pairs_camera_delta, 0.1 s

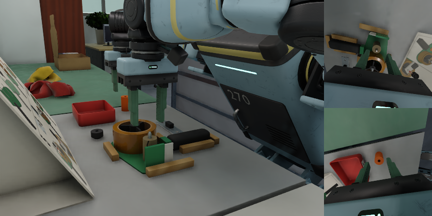R -129 -71 911, -1 96 29, 89 -12 45, 48. L -30 19 551, -2 96 29, -89 11 -44, 47. Base. Camera 279, 1 -96 -29

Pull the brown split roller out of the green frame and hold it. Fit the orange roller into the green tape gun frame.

R: position x=+1 y=+6 z=+1 rotation rx=+0.0 ry=+0.0 rz=+0.1 | L: position x=+2 y=+4 z=+1 rotation rx=+0.0 ry=-0.2 rz=-0.1 | base forward=+0 left=+0 turn_left=+0.0
